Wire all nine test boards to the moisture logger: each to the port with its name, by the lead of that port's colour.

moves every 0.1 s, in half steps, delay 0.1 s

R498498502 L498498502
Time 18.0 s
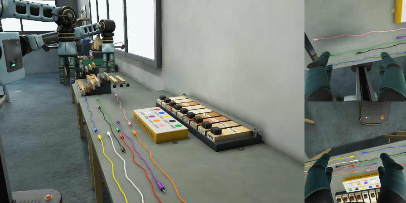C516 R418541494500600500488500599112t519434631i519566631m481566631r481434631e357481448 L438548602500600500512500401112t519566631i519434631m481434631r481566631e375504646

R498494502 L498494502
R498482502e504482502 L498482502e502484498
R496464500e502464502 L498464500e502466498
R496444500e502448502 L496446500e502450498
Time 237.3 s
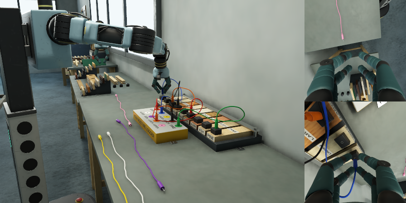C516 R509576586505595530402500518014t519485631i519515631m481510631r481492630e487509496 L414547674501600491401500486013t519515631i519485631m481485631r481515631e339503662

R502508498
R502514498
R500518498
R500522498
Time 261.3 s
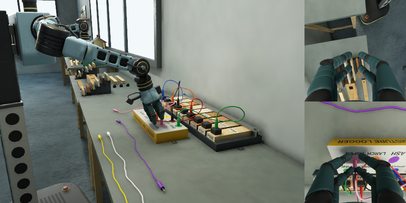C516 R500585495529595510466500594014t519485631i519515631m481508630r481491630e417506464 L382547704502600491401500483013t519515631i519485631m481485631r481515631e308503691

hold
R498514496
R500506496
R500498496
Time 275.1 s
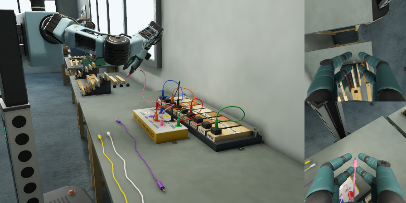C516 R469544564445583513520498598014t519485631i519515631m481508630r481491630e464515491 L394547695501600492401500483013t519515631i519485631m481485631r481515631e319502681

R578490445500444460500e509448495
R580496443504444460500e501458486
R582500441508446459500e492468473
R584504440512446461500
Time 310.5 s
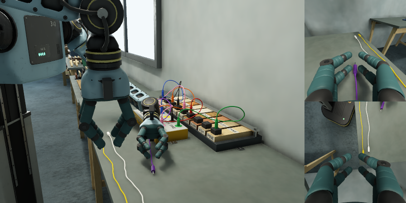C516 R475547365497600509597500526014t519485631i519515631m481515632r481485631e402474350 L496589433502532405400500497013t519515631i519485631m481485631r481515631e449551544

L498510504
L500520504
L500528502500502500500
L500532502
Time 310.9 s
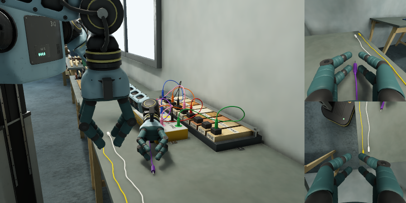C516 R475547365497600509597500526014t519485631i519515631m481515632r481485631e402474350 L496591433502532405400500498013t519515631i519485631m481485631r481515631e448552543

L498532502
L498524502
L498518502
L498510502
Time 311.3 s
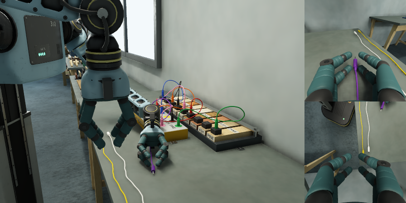C516 R475547365497600509597500526014t519485631i519515631m481515632r481485631e402474350 L496596433501532405400500499013t519515631i519485631m481485631r481515631e447553540

hold
hold
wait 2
Lm500507500r500492499
Lm500519494r500482494
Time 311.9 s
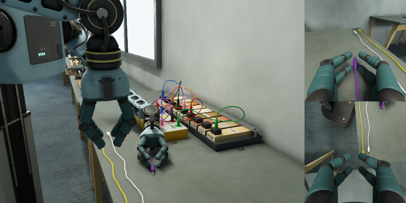C516 R475547365497600509597500526014t519485631i519515631m481515632r481485631e402474350 L496597433502532405400500498013t519515631i519485631m481485631r481515631e446554539

hold
hold
Lm499512495
hold
Lm499512495
Lm499512495
Lm499512495
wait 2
L498494502
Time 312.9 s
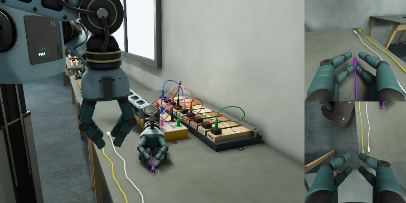C516 R475547365497600509597500526014t519485631i519515631m481515632r481485631e402474350 L496597433502533405400500498013t519515631i519485631m481490631r481508630e446554539

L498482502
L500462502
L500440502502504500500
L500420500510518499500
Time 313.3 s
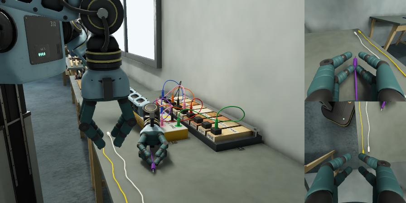C516 R475547365497600509597500526014t519485631i519515631m481515632r481485631e402474350 L496594433502533406400500498013t519515631i519485631m481491631r481508630e447553540

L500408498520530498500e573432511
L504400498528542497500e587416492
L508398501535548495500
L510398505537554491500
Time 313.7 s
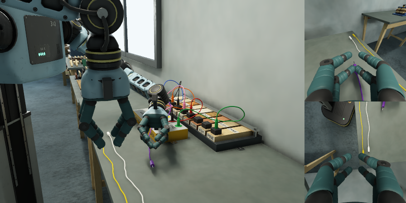C516 R475547365497600509597500526014t519485631i519515631m481515632r481485631e402474350 L496579433486544411401500516013t519515631i519485631m481494630r481505629e457544543

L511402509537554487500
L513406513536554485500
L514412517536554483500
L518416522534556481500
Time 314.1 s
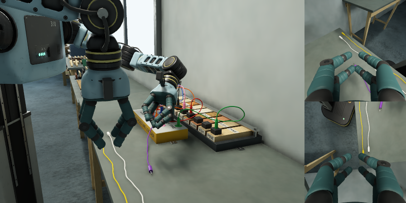C516 R475547365497600509597500526014t519485631i519515631m481515632r481485631e402474350 L498563434465563430411501545013t519515631i519485631m481494630r481505629e469528535

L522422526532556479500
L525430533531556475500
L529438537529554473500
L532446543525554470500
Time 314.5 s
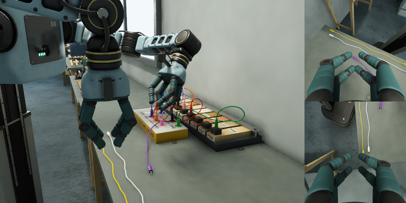C516 R475547365497600509597500526014t519485631i519515631m481515632r481485631e402474350 L502551439456579457430501571013t519515631i519485631m481494630r481505629e475514522

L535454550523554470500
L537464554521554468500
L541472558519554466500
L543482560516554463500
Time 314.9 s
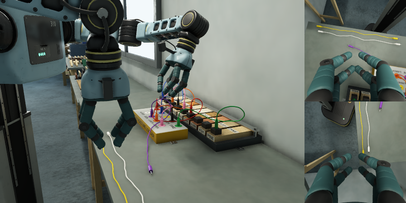C516 R475547365497600509597500526014t519485631i519515631m481515632r481485631e402474350 L509544448462591481455501589013t519515631i519485631m481494630r481505629e475502513

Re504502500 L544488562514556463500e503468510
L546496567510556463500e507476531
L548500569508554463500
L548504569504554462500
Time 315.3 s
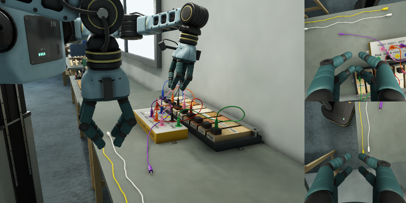C516 R475547365497600509597500526014t519485631i519515631m481515632r481485631e402474349 L517543458480598497486501599013t519515631i519485631m481494630r481505629e475497515

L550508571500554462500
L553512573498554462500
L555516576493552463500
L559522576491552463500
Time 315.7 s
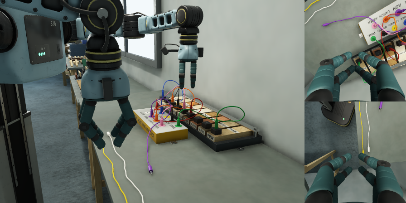C516 R475547365497600509597500526014t519485631i519515631m481515632r481485631e402474349 L527545470502600499519500598013t519515631i519485631m481494630r481505629e477496527

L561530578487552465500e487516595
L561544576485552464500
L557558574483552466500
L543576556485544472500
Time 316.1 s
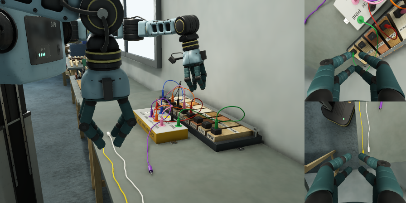C516 R475547365497600509597500526014t519485631i519515631m481515632r481485631e402475349 L539551482521597488548500588013t519515631i519485631m481494630r481505629e475499544

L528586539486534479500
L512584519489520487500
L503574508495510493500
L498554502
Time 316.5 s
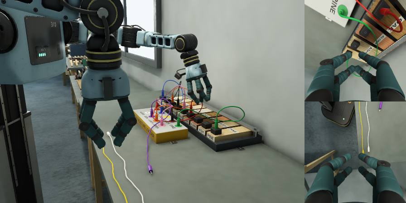C516 R475547365497600509597500526014t519485631i519515631m481515632r481485631e402475349 L544565489529593476564500577013t519515631i519485631m481494630r481505629e472507553

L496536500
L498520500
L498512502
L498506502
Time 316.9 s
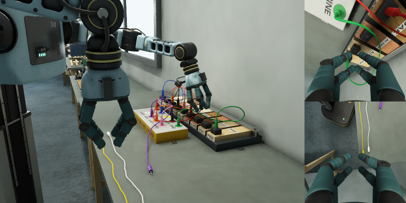C516 R475547365497600509597500526014t519485631i519515631m481515632r481485631e402475349 L544571488529593476565500576013t519515631i519485631m481494630r481505629e471510553

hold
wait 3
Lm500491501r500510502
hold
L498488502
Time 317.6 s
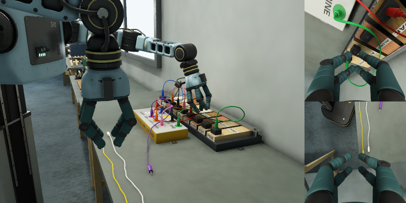C516 R475547365497600509597500526014t519485631i519515631m481515632r481485631e402475349 L544572488529593476565500576013t519515631i519485631m481493630r481506629e471511553

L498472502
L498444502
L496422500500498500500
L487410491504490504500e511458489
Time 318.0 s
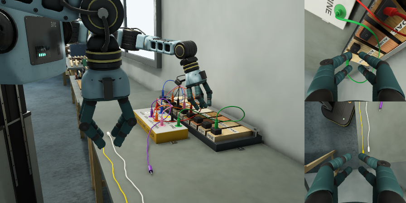C516 R475547365497600509597500526014t519485631i519515631m481515632r481485631e402475349 L544568488529593476565500576013t519515631i519485631m481485631r481515631e471509553

L476412478509478513500e517450469
L458428456514464521500
L443448440517452530500
L436466432519446536500
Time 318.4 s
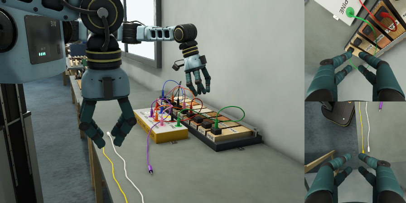C516 R475547365497600509597500526014t519485631i519515631m481515632r481485631e402474349 L541553485526595482556500583013t519515631i519485631m481485631r481515631e473502550

L434476430517444538500
L438482432512442539500
L440486436510442539500
L444488438506444541500
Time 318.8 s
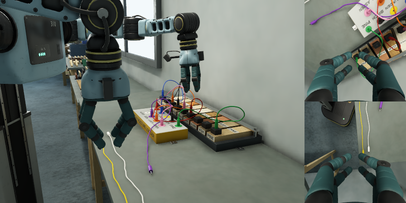C516 R475547365497600509597500526014t519485631i519515631m481515632r481485631e402474349 L530549474508600497526500597013t519515631i519485631m481485631r481515631e477498534

L447490441502444540500
L451492443498444540500
L453494445494444540500
L453496447490444539500
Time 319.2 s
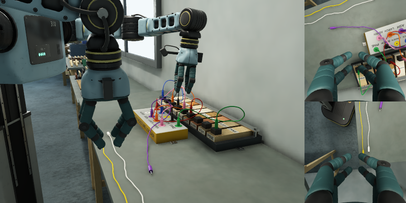C516 R475547365497600509597500526014t519485631i519515631m481515632r481485631e402474349 L520547463484599499492500600013t519515631i519485631m481485631r481515631e476498519

L453498449488444539500
L454500453484444537500
L456504454483444535500e500528518
L458508456479444534500e502534540
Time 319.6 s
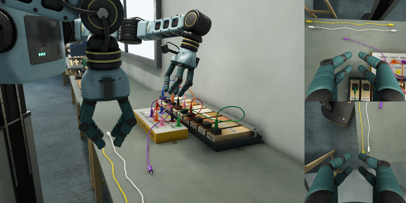C516 R475547365497600509597500526014t519485631i519515631m481515632r481485631e402474349 L512546453464592484459500591013t519515631i519485631m481485631r481515631e475501514

L458512458475444532500e503546557
L457518462471442531500
L457522464469442527500
L457530466467442525500
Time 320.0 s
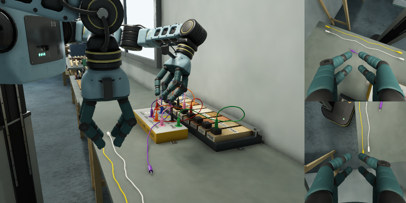C516 R475547365497600509597500526014t519485631i519515631m481515632r481485631e402474349 L505548444457581460432500573013t519515631i519485631m481485631r481515631e476508522

L459538468466444523500
L461548470462444521500
L464556475460444516500
L468564481459442512500
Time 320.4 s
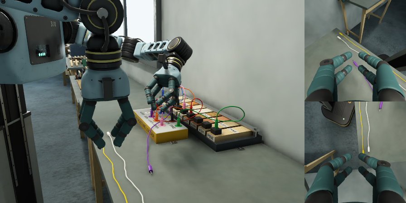C516 R475547365497600509597500526014t519485631i519515631m481515632r481485631e402474349 L499554437465565432411500546013t519515631i519485631m481485631r481515631e472522536

L469572487459442510500
L473580493457442506500e426582557
L476586496458444502500
L484590500462450498500
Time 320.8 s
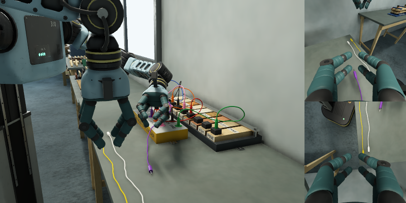C516 R475547365497600509597500526014t519485631i519515631m481515632r481485631e402474349 L494566433488544411401499513013t519515631i519485631m481485631r481515631e461537548

L487590505470458497500
L491584505482472496500
L493574505
L496556504
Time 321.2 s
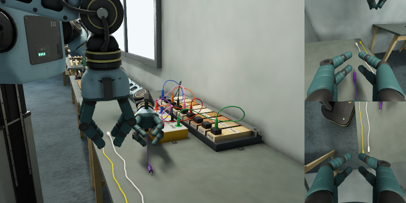C516 R475547365497600509597500526014t519485631i519515631m481515632r481485631e402474349 L493580433511527404401499488013t519515631i519485631m481485631r481515631e447550550

L498538504
L498520502
L500510502
L498504502
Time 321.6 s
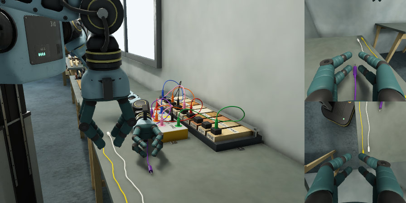C516 R475547365497600509597500526014t519485631i519515631m481515632r481485631e402474349 L493588433514526404401500486013t519515631i519485631m481485631r481515631e442555547

hold
hold
L500500502
hold
hold
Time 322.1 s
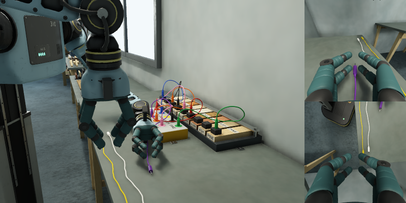C516 R475547365497600509597500526014t519485631i519515631m481515632r481485631e402474349 L493589433514526404401500486013t519515631i519485631m481485631r481515631e442555546

hold
L498504502
L498510502
L500522502500502500500
L500530504
